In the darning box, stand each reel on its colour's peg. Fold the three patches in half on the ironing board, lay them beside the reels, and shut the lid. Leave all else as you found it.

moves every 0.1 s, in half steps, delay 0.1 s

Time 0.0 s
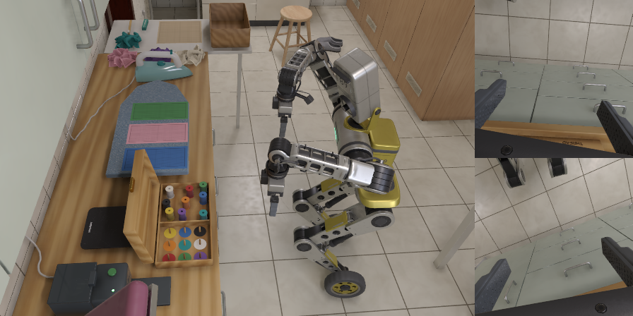C545 R546741539500600500492500400110e577700603 L532747453500600500492500400110e602706441

hold
R500494500 L500496500
R500482500e500482500 L500482500e500482500
R500466500e500464500 L500466500e500464500
R500454500e500456500 L500454500e500456500
R500448500e501456496 L500448500e499454504
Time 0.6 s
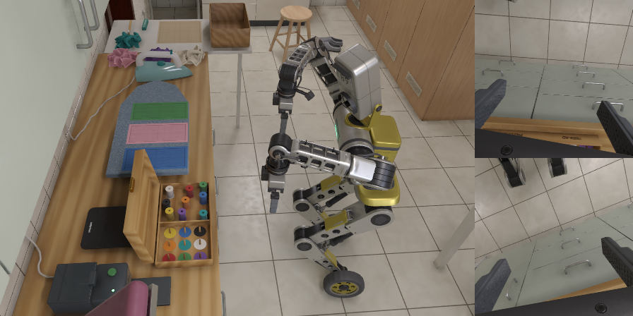C545 R546736539500600500492500400110e577696603 L532742453500600500492500400110e602702441

R500452500e500458498 L500450500e499456504
R500458500e500460500 L500458500e500460500
R500460500e500460500 L500462500e500460498
R500462500e500458500 L500462500e500460500
R500468500e500460502 L500468500e500462498
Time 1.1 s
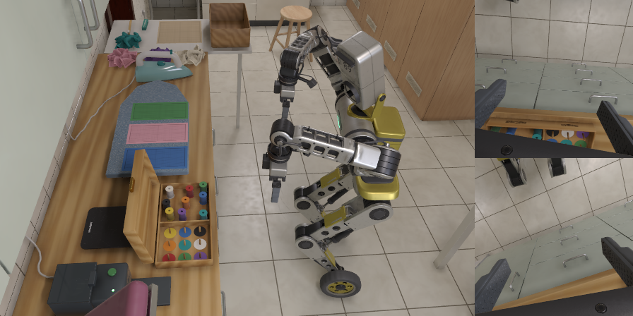C545 R546723539500600500492500400110e577684603 L532729453500600500492500400110e601690442

R500482500e497472503 L500482500e501474496
R500496500
hold
hold
hold
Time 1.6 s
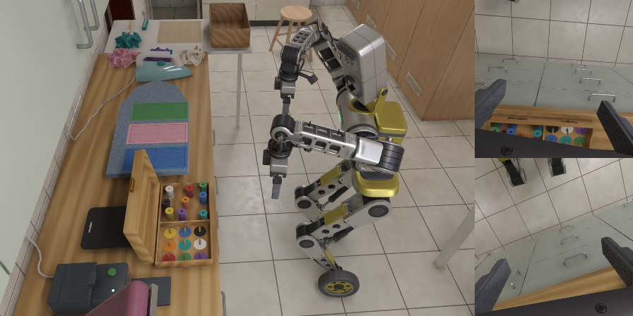C545 R546720539500600500492500400110e577678603 L532726453500600500492500400110e602685441

hold
B503500505
B510500517
B519501532
L499502498 B528501545
R499502498 B535502556
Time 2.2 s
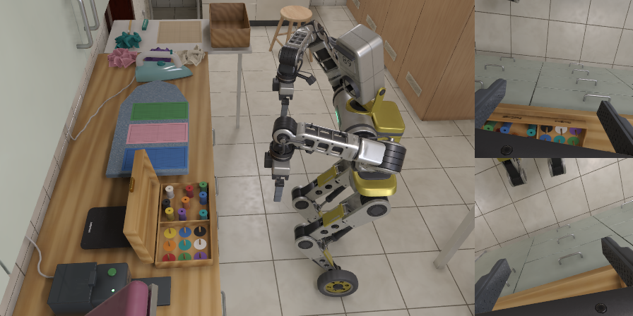C545 R543720535500600500497500400110e570678601 L533725449500600500497500400110e603685440

B539502565
R499500498 L500500498 B542503571
B543503572
B542503570
B539502565
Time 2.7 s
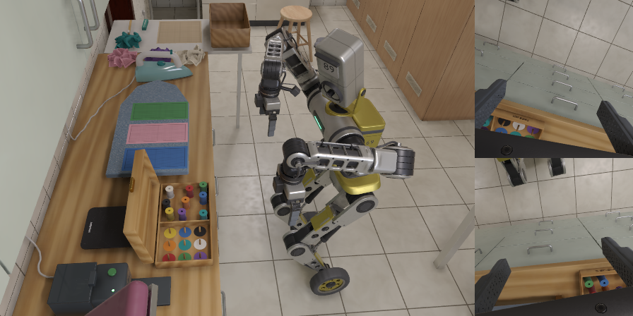C545 R527720513500600500521500402110e538679583 L538726426500600500521500402110e609685435

B534502557
B528501547
B520501534
L500498502 B511500519
L500498502 B505500503
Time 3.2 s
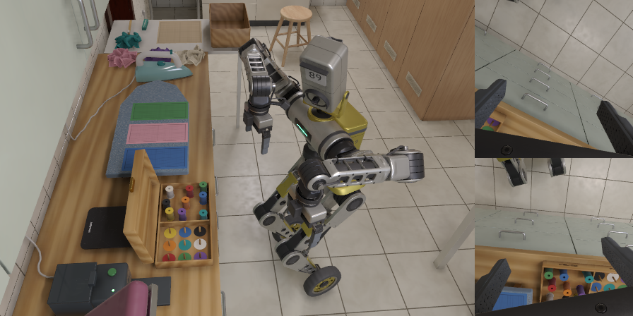C545 R518720492500600500540500408110e515679563 L547726410500600500540500408110e614685433

R501500504 B506500492
L498500501 B508500489
R496500499 B507500493
hold
B501500499
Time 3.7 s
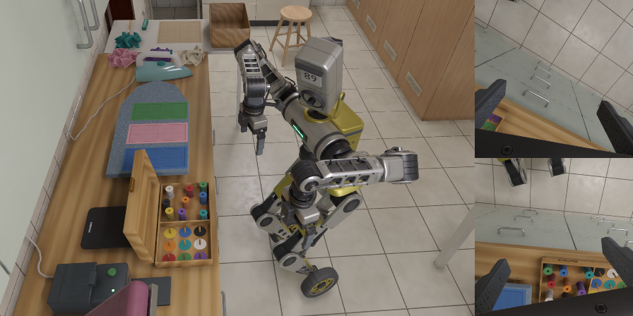C545 R514720492500600500539500408110e512679563 L541726409500600500539500408110e609685431

B502500498
B504500496
B505500495
B505500494
B506500493
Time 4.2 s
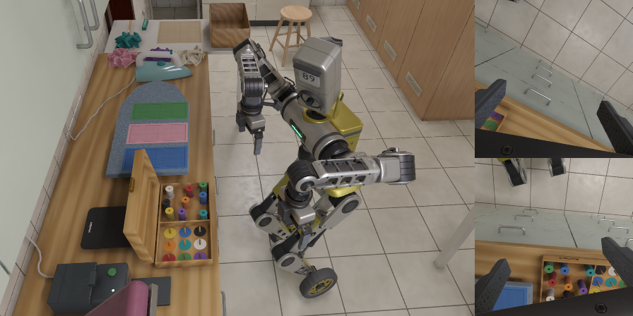C545 R512720492500600500538500408110e511679563 L539726409500600500538500408110e607685430

B507500492
B508500492
B509500491
B509500490
B509500489
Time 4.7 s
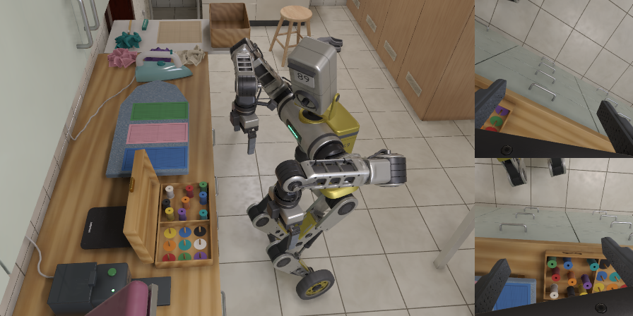C545 R507720493500600500535500406110e508679564 L531726409500600500535500406110e600685428

B510500489
B511499489
B511499489
B510500488
B510500488
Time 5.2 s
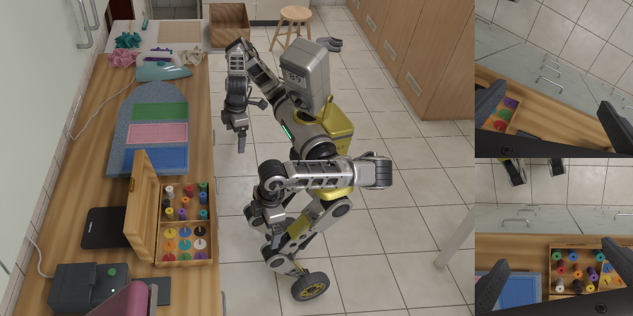C545 R500720495500600500531500405110e504679565 L521726410500600500531500405110e590685426

B511500489
B511500489
B510500489
B509500489
B509500490
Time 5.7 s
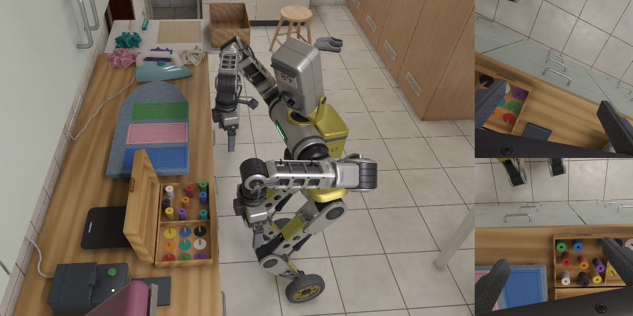C545 R493720496500600500527500404110e500679567 L510726410500600500527500404110e580685424

B509500491
B508500491
B507500492
B506500493
B506500494
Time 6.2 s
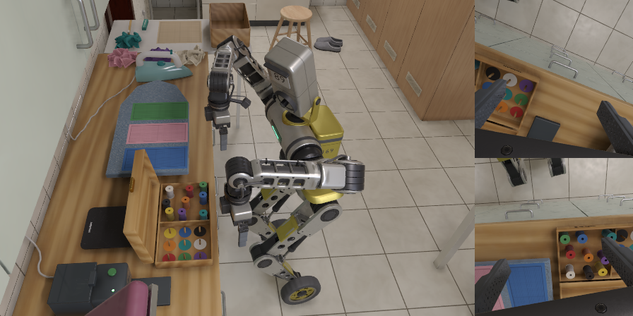C545 R488720498500600500524500403110e497679568 L501726412500600500524500403110e571685422

B505500495
B504500496
B502500497
hold
hold
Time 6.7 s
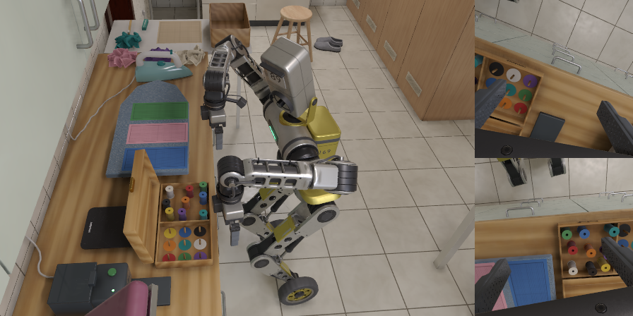C545 R485720499500600500522500402110e495679569 L497726412500600500522500402110e567685422

B501500500
hold
B501500499
B501500498
B502500498
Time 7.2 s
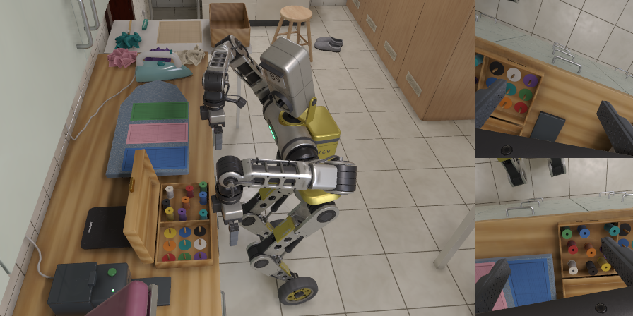C545 R484720499500600500522500402110e495679569 L496726412500600500522500402110e567685422

B502500498
B503500497
B503500497
B503500497
B503500496
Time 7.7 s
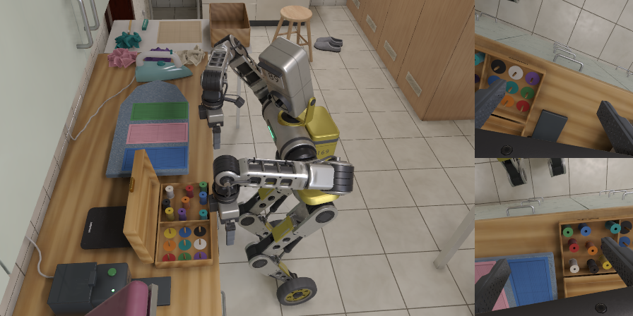C545 R483720499500600500521500402110e494679569 L494726413500600500521500402110e564685421

B504500496
B504500496
B504500495
B504500495
B505500495
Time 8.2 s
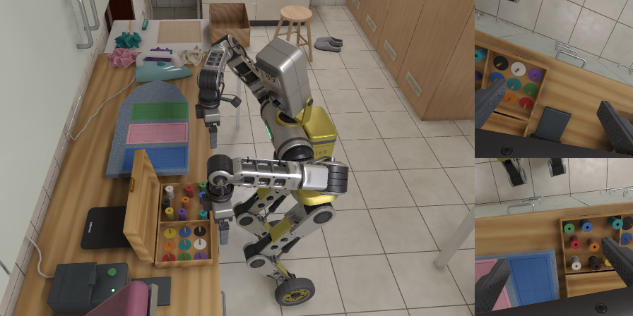C545 R480720500500600500519500402110e493679570 L490726413500600500519500402110e561685421

B505500495
B505500494
B505500494
B494498507
B488497514
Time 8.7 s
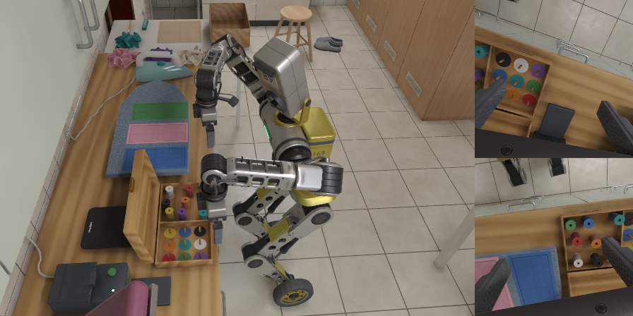C545 R478720501500600500518500402110e492679570 L487726414500600500518500402110e557685420

hold
hold
hold
hold
hold
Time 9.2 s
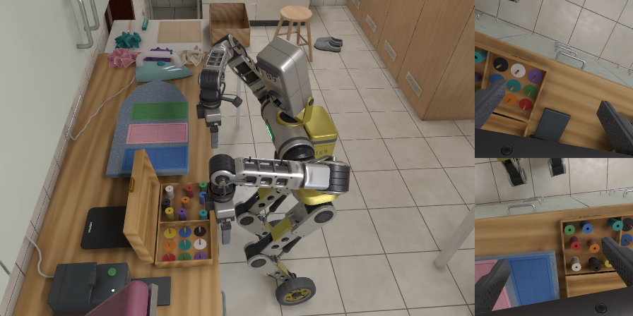C545 R481720500500600500520500402110e493679570 L491726413500600500520500402110e562685421

hold
hold
hold
hold
hold
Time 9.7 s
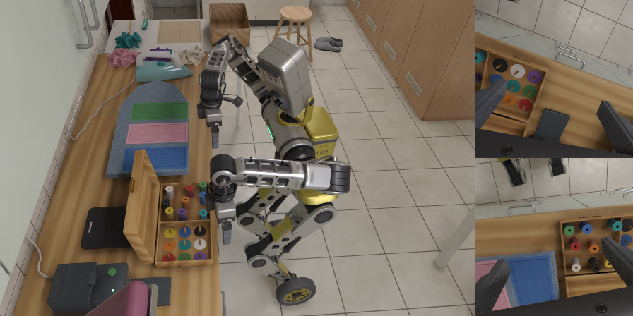C545 R482720500500600500520500402110e494679570 L492726413500600500520500402110e563685421

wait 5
B499500501
B497500503
B495500505
B495500506
hold
B502500494
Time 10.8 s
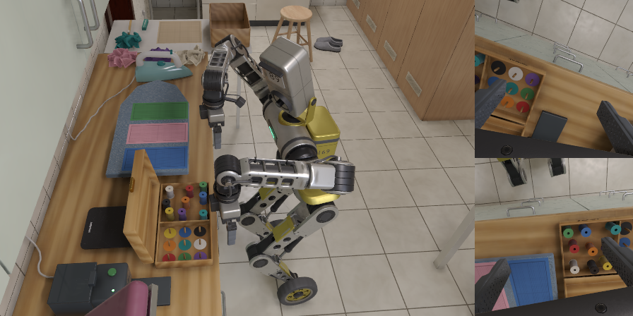C545 R484720499500600500521500402110e495679569 L496726413500600500521500402110e566685422

B503500481
B501500466
R500500502 L500500502 B500500453
L500498502 B500500442
B500500435
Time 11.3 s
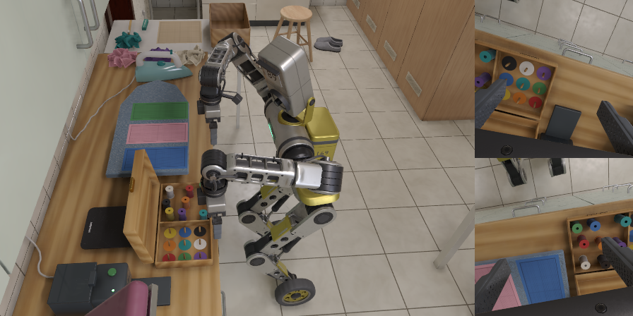C545 R481720506500600500512500401110e498679575 L485726419500600500512500401110e555685422

R500500502 L498500501 B500500432
B500500434
B500500441
B500500452
R500500498 B500500466
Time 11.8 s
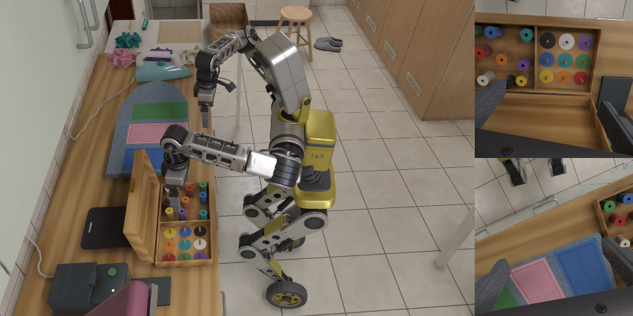C545 R477720527500600500488500401110e511679590 L459726442500600500488500401110e528684427

L502500499 B500500482
L503500497
R500500498
hold
hold
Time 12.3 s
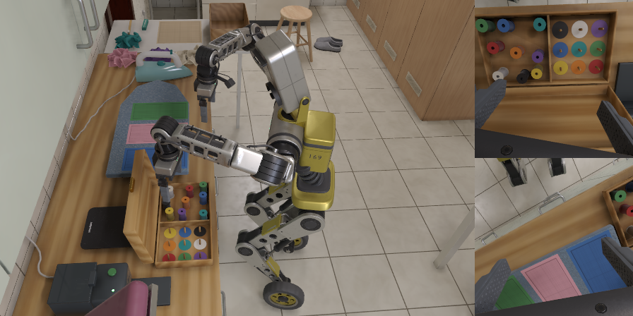C545 R477720533500600500481500402110e514679593 L454726448500600500481500402110e522685429

L502502500
L509508504500496500500
L516516508500494500500
L528526513500490500500
L535534515500488500500
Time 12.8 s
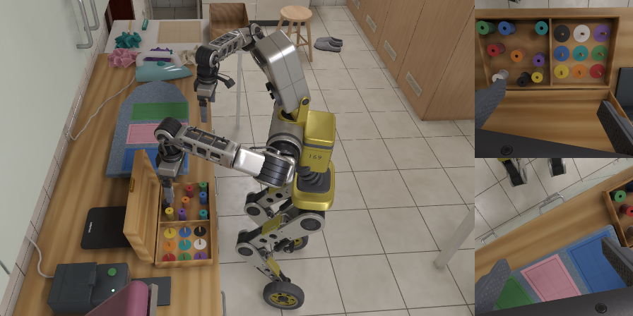C545 R477720533500600500481500402110e514679593 L457728450500600500484500401110e524685428

L541538517500486500500
L543540519500484500500
L545542519500484500500
L545542519500484498500
L539536516500486498500
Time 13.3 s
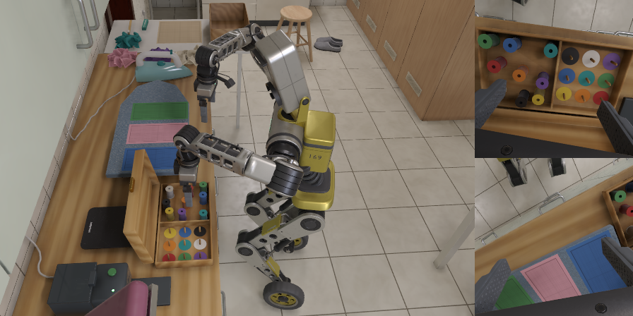C545 R477720533500600500481500402110e514679593 L468739455500600500499500400110e532688423

L533530515502488500500
L524522510502492500500
L515514506500494500500
L507508504
hold
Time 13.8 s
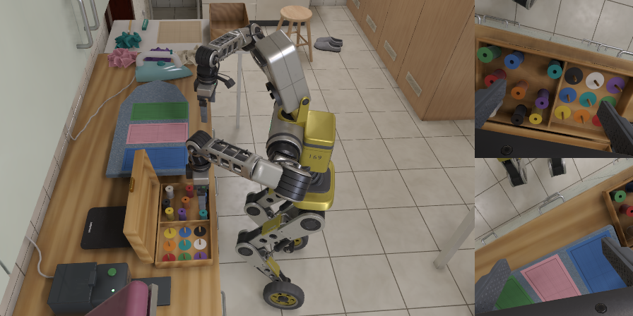C545 R477720533500600500481500402110e514679593 L475746458500600500508500400110e537690421

hold
hold
L500514500500500500460e500498502
L500530498500500500460
L499546498500500498460
L498556500500500500465
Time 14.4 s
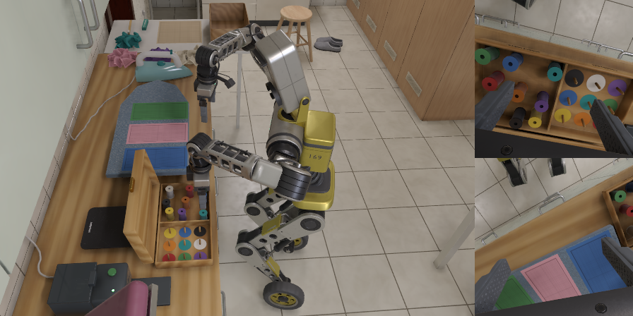C545 R477720533500600500481500402110e514679593 L475749458500600500508500400077e537690421

L498562500500500500500
L500560500
L500546498
L498528500
L500514500
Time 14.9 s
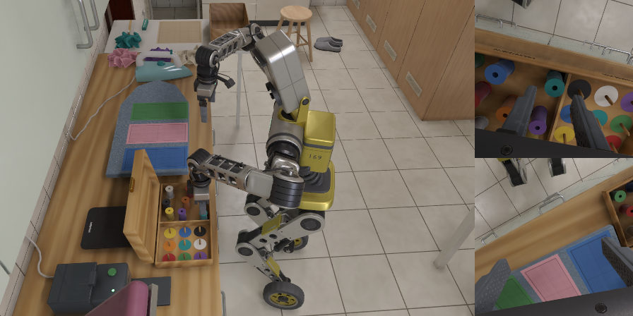C545 R477720533500600500481500402110e514679593 L475764458500600500508500400042e533695418

L500504500
hold
hold
L500516500
L500532500
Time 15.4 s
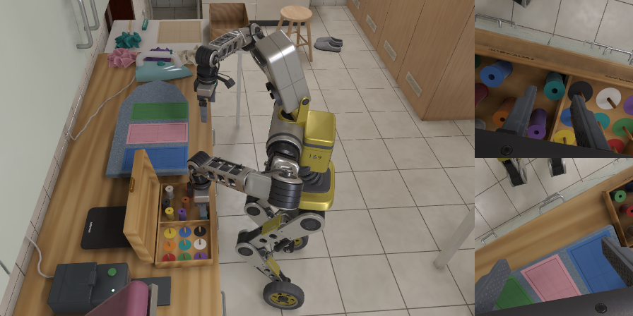C545 R477720533500600500481500402110e514679593 L474766458500600500508500400042e533695418

L500540500e488504499
L500536500
L500522500
hold
hold
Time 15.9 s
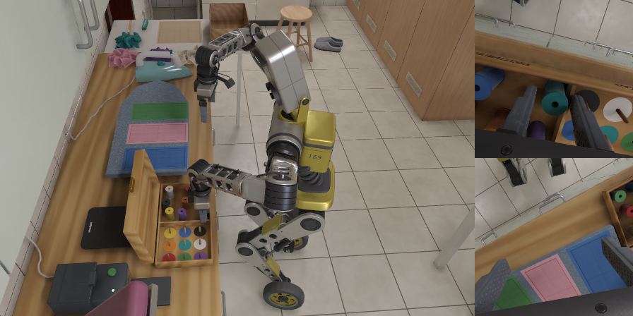C545 R477720533500600500481500402110e514679593 L474774458500600500508500400042e530696417

hold
L500500500500500500481
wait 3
L500500500500500500494
hold
hold
L500488500
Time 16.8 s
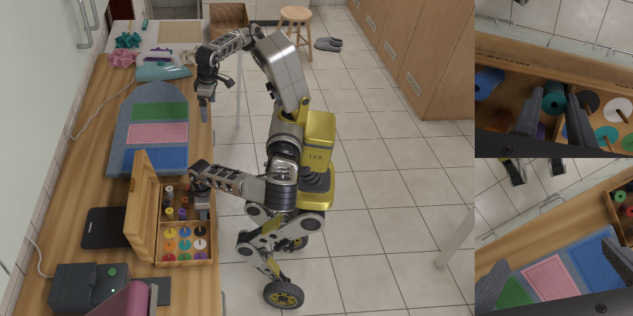C545 R477720533500600500481500402110e514679593 L474774458500600500508500400027e530697417

L500476500
L500462500
L500454498
L497452495
L493458488
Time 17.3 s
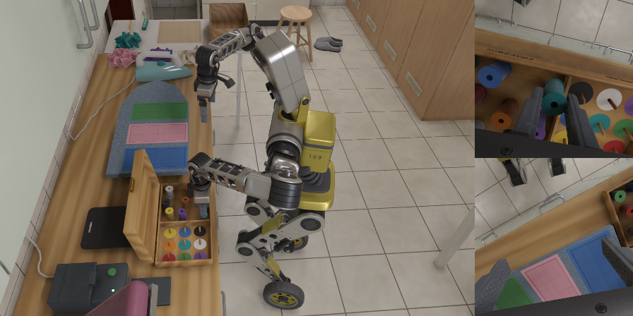C545 R477720533500600500481500402110e514679593 L474767457500600500508500400027e533695418

L484474473
L476490457
L471500450
L471502450e495508497
L471500451e495506497
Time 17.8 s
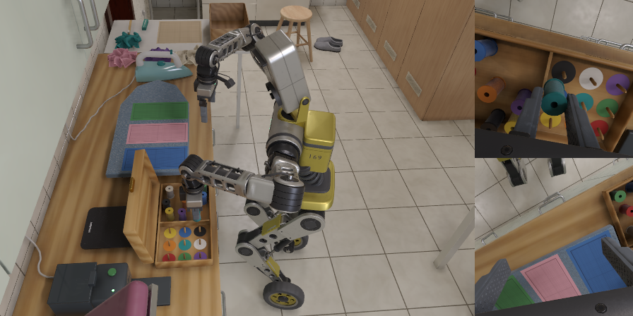C545 R477720533500600500481500402110e514679593 L469761448500600501508501400027e534697417

L471500450e491508496
L471500450
L473502452
L478510464
L485516476
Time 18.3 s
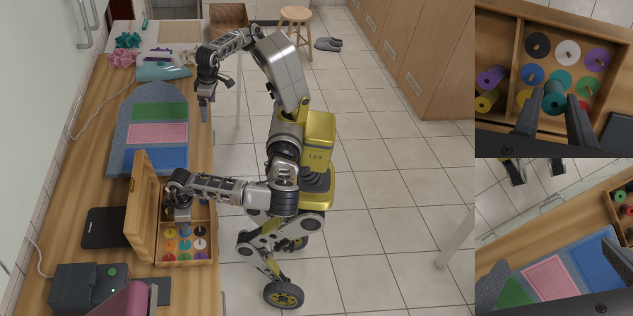C545 R477720533500600500481500402110e514679593 L462761434500600500508500400027e531699416

L493518488
L499516498
hold
hold
L500500500
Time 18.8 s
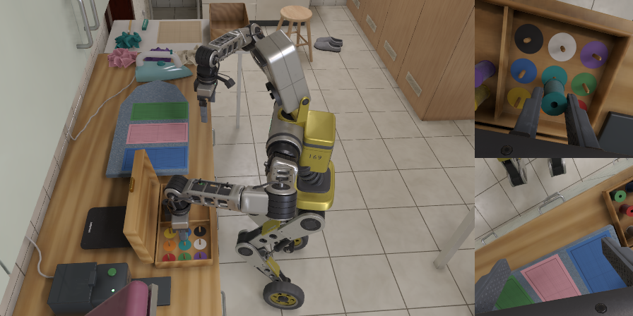C545 R477720533500600500481500402110e514679593 L460765432500600500508500400027e530701415

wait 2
L500502500
L500506498
L500512498
L500516500
L500516502
L500516500
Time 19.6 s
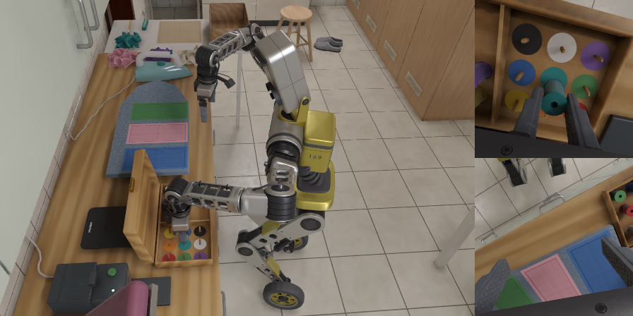C545 R477720533500600500481500402110e514679593 L460767432500600500508500400027e530702414

L500514500
L500508500
L500504500
hold
hold
